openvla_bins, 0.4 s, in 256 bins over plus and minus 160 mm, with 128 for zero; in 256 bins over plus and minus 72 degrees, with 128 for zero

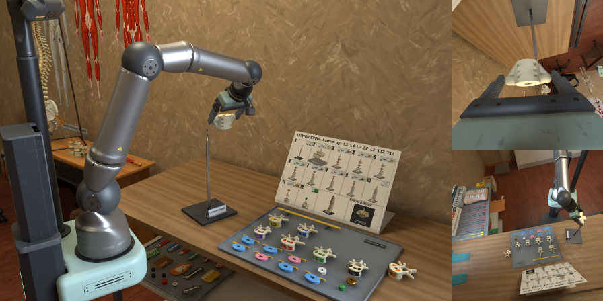R -7 -113 1427, -35 55 76, -83 19 -52, 100. Base. Camera 754, -1 -94 -33

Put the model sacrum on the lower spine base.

85 119 154 128 126 127 213 128 128 128
